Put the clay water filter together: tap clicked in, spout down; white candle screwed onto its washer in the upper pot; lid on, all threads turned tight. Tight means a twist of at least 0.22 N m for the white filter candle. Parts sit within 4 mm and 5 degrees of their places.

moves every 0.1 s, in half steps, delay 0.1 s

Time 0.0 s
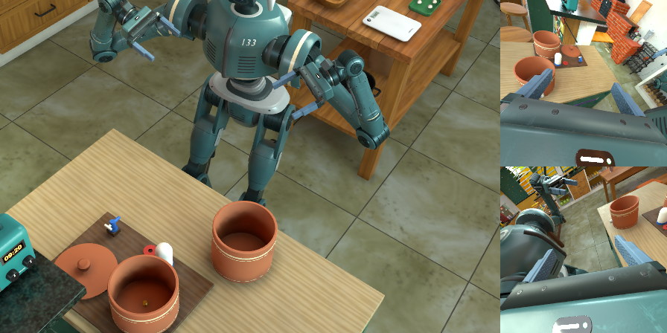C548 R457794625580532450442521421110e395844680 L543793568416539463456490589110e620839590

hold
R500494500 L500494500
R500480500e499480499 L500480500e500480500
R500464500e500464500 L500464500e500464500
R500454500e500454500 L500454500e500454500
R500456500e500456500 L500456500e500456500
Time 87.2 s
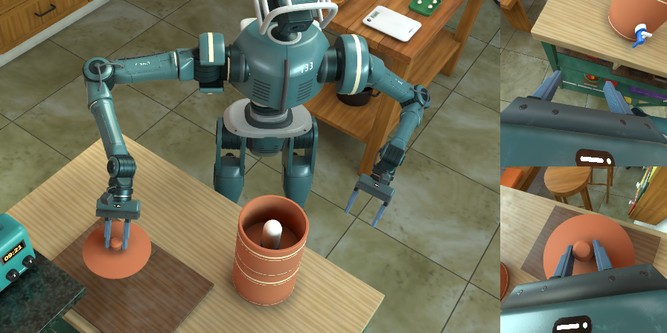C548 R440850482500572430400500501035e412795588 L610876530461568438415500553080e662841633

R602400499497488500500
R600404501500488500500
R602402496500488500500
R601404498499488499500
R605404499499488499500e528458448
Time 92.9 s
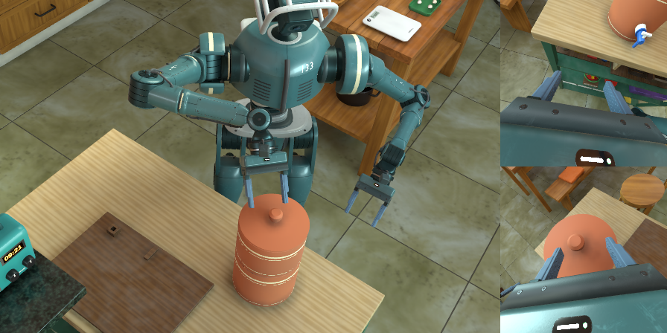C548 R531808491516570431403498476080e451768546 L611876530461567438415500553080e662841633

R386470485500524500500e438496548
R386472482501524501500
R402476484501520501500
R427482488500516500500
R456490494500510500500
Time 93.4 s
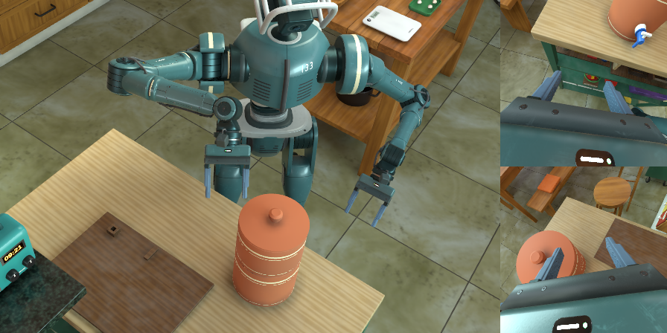C548 R502800487502571429400498495080e434768559 L610876530461568438415500553080e662841633

R483496496
hold
hold
hold
R500500500
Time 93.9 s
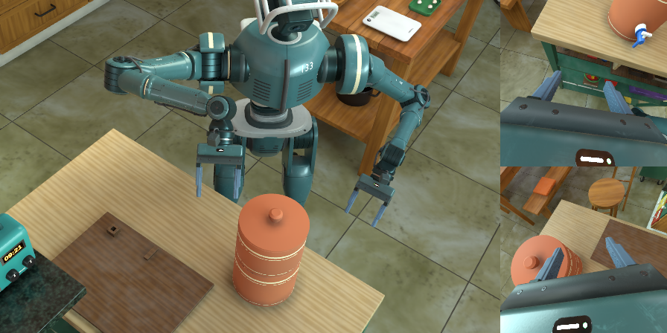C548 R500800486501571429400498497080e434769559 L610876530461568438415500553080e662841633

hold
hold
hold
hold
hold
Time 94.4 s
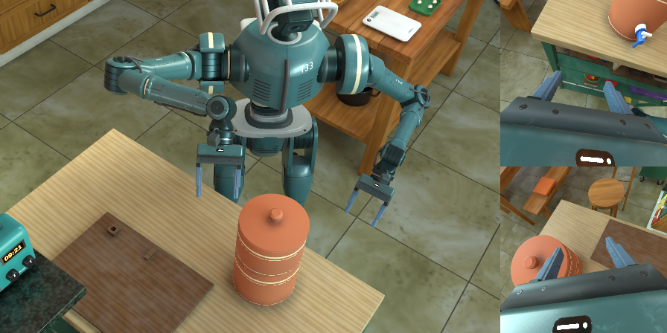C548 R500800486501571429400498497080e434769559 L610876530461568438415500553080e662841633

done
